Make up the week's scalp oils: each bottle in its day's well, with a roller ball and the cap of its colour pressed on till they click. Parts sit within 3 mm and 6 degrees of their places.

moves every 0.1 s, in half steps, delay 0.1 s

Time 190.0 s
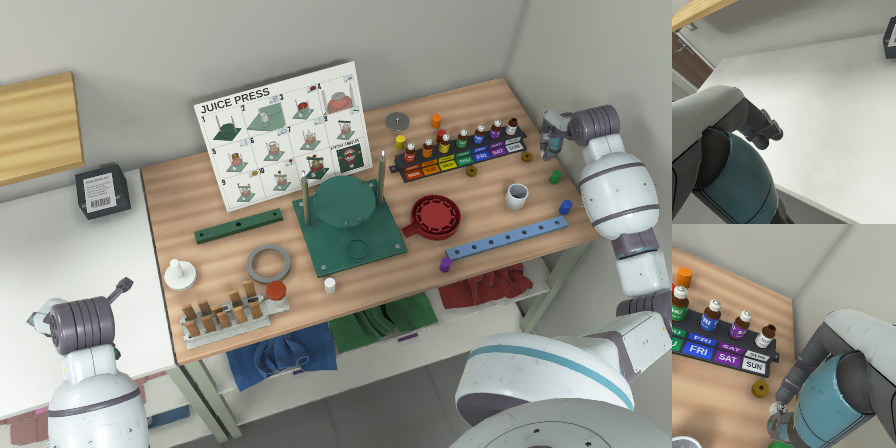C558 R634813514499600499504501600004t521540653i524573655m509555579e655786383 L374778365500600500591500459119t521514652i530370654m506370654e425771252

R468482612502524498500
R470490610502522500500
R470498602502520500500
R476508586502516498500
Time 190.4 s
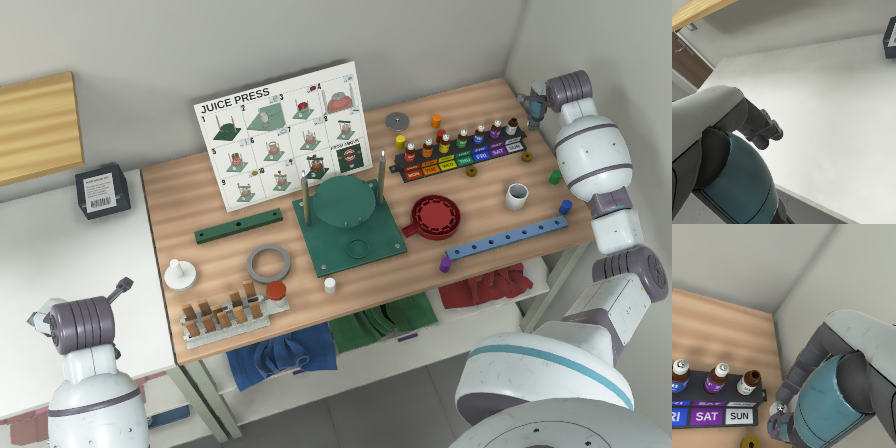C558 R628810536499600499520501598004t521540653i524573655m509555579e643777403 L374778365500600500591500459119t521514652i530370654m506370654e425771252

R482518564502510498500
R490522540502506498500
R496520520
R498512508502502500500
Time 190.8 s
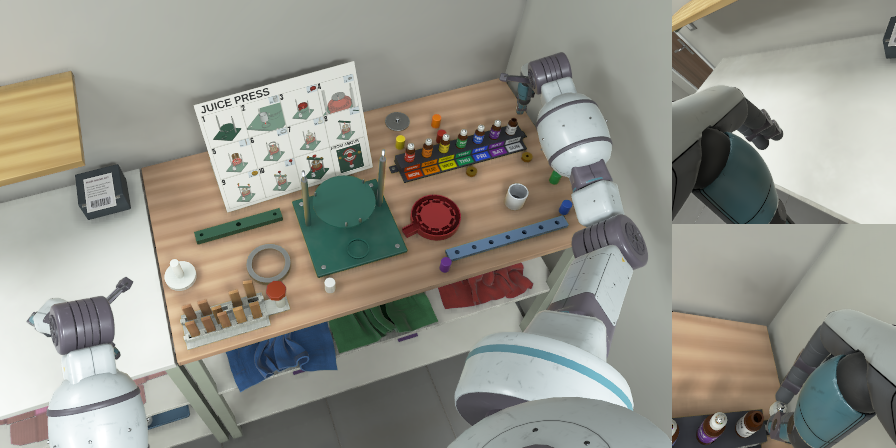C558 R624813548500600499526501596004t521540653i524573655m509555579e637772411 L374779366500600500591500459119t521514652i530370654m506370654e425771252

hold
hold
hold
hold
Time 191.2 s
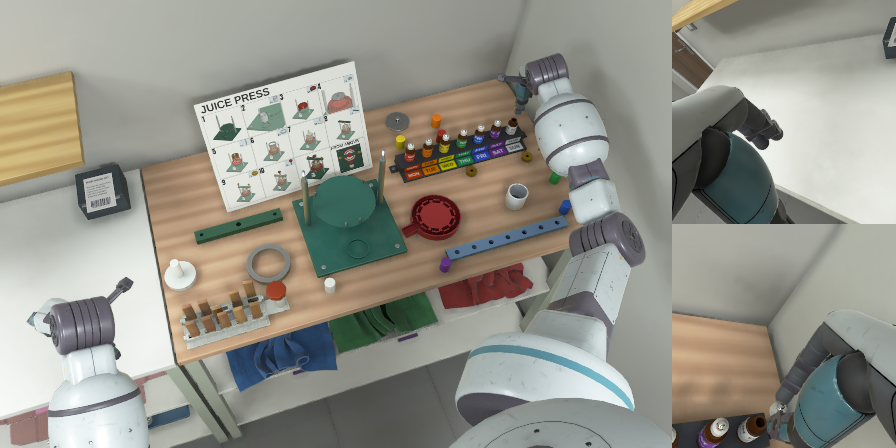C558 R624814548500600500527500596004t521540653i524573655m509555579e636773411 L374778365500600500591500459119t521514652i530370654m506370654e425771252

R502516500
R504532502
R504542502e500504496
R500538502e498506498
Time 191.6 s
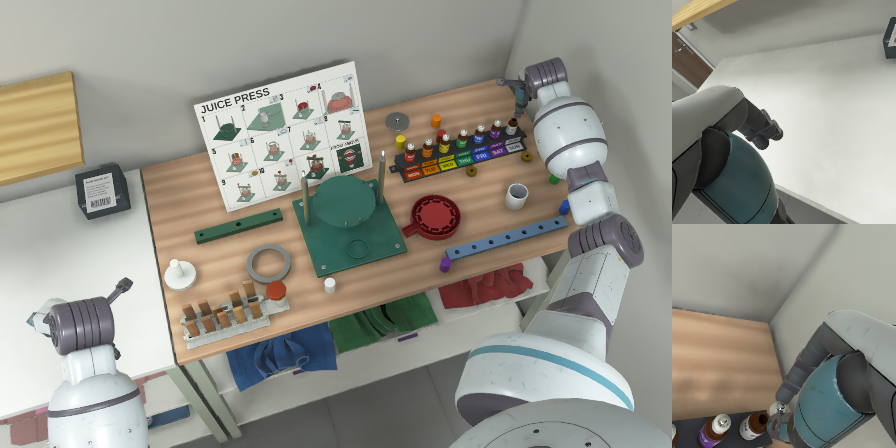C558 R625818549500600499527501596004t521540653i524573655m509555579e636774411 L374778365500600501591500459119t521514652i530370654m506370654e425771252

R500528500e498508494
R500522500e496510494
R500514500e500504496
R500512500
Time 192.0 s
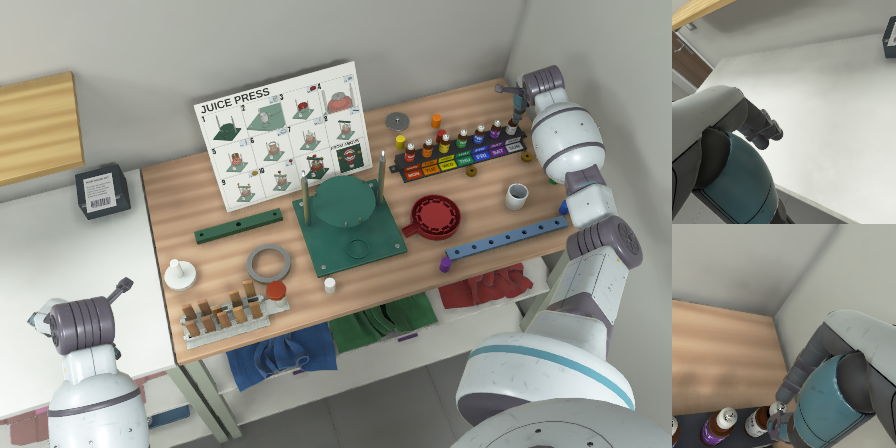C558 R625824549500600500527500596004t521540653i524573655m509555579e636775410 L374779365500600500591500459119t521514652i530370654m506370654e425771252

R500512500
R500510500
hold
hold
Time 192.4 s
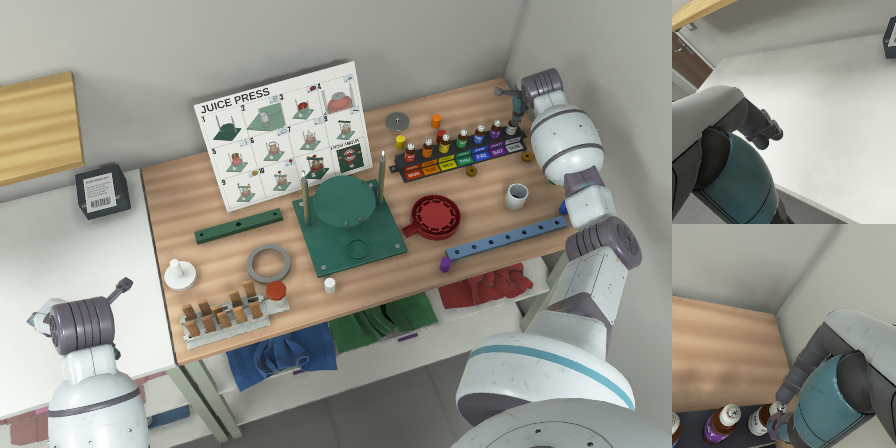C558 R625826549500600500527500596004t521540653i524573655m509555579e635775410 L374778365500600500591500459119t521514652i530370654m506370654e425771252

hold
R500504500t503521493i503480492m500500501
R500508500t505532487i506468486
R500514500t505536485i507465484
R500518500m500501500
R502524500i507465483m500501499
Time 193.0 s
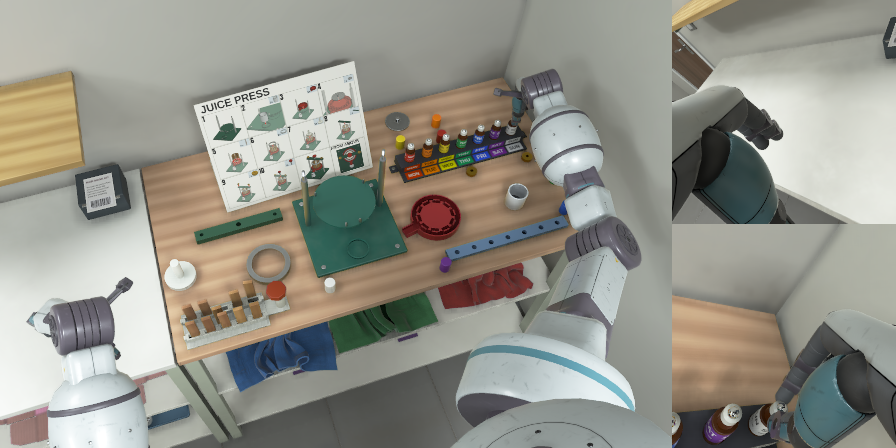C558 R625826549500600500527500596002t521541653i524572655m509555580e635776410 L374778365500600501591500459119t521514652i530370654m506370654e425771252

R502530500t506535485
R502534500
R502536500t505534485i507464482
hold
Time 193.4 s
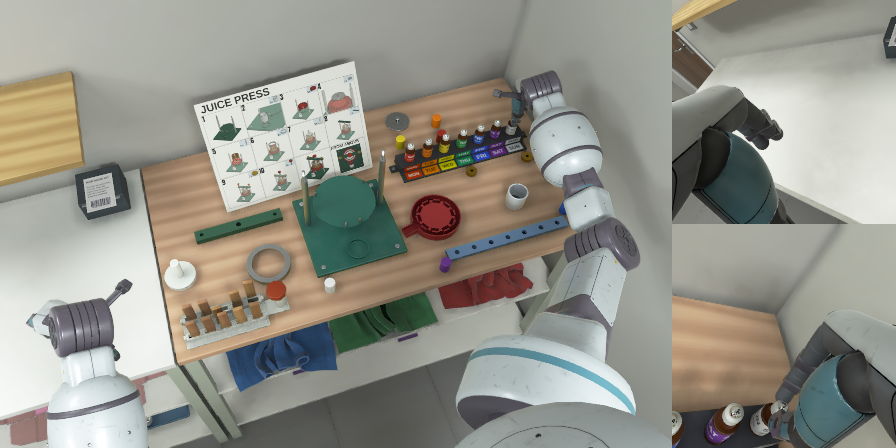C558 R624827549500600501527499596002t521542652i524573655m509556579e635776410 L374778365500600501591500459119t521514652i530370654m506370654e425771252

hold
hold
R504516500t504528489i505469486
R504500498t504524492i505474489
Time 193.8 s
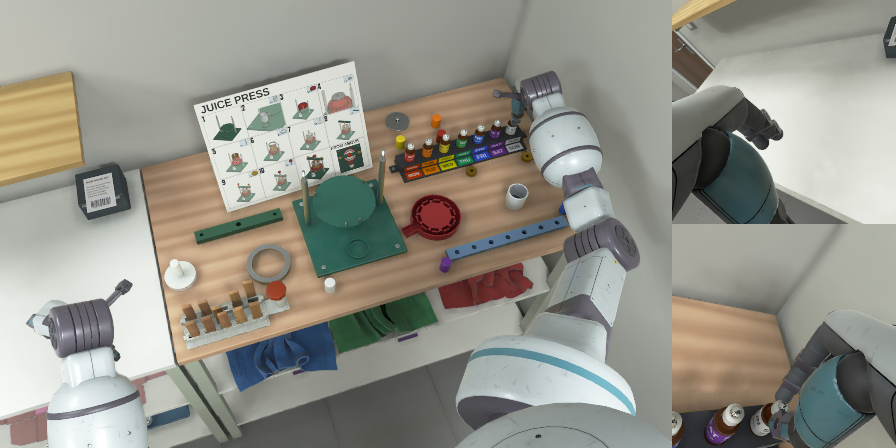C558 R624827549500600501527499596002t520542652i524572655m509556579e634776410 L374779365500600501591500459119t521514652i530370654m506370654e425771252

R502488500t503521493i503477491
R500480500t503519494i503479492
Rt502518495i503482494
R500488498t502517495i503483494
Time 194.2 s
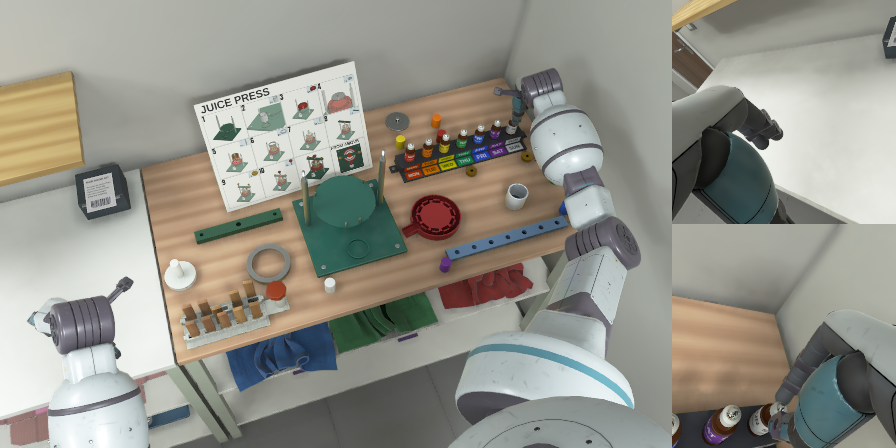C558 R625824549500600500527500596003t521540653i525572655m509556579e635775410 L374778366500600500591500459119t521514652i530370654m506370654e425771252

Rt502516495i502484494
hold
Rt502515496i502485495
hold
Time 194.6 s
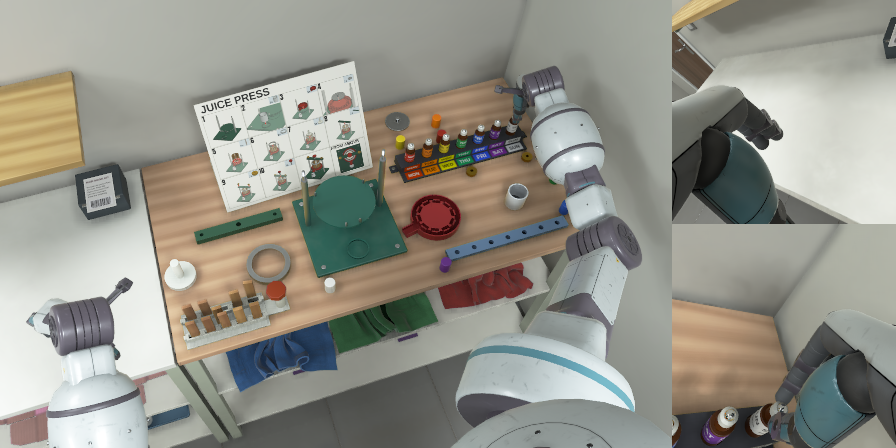C558 R625824549500600500527500596004t521540653i524572655m509556579e635775410 L374778365500600501591500459119t521514652i530370654m506370654e425771252

hold
R500510498
R500520500t502511497i502489496
R500520500t501504499i501496499
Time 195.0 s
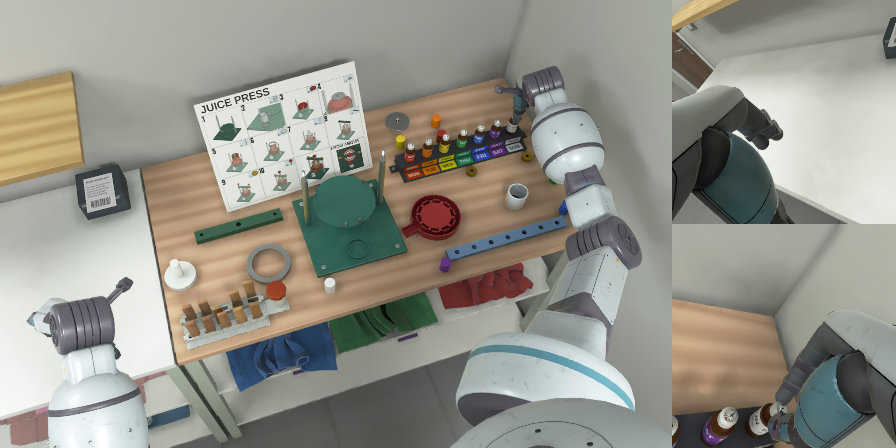C558 R625825549500600500527500596004t521540653i524572655m509556579e635776410 L374778365500600501591500459119t521514652i530370654m506370654e425771252

Rt500499500i500501500
hold
Rt500499500
Rt500499500i500501500
